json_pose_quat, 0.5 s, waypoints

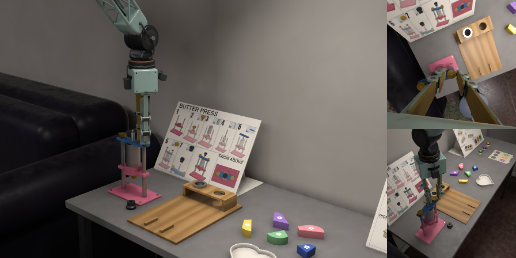R 878 39 1020, 0 -1 -100, -51 -86 1, 37. Camera -228 -1145 1539, 72 62 -29, 66 -75 1
{"arm": {"position": [0.878, 0.039, 1.020], "rotation": [0.003, 0.964, -0.266, 0.000], "gripper": 0.037}}

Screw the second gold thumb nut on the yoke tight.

{"arm": {"position": [0.878, 0.039, 1.019], "gripper": 0.000}}
